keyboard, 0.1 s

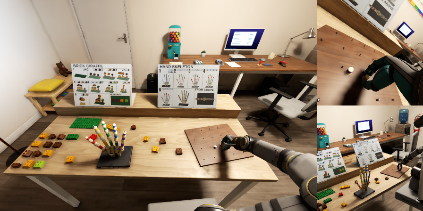R 376 623 410, -13 99 5, 30 0 95, 22, tips 12 22 105, 20 57 106, 5 57 105. Base. Camera 1416, 0 62 79, 100 0 0

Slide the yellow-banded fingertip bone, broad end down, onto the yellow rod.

-
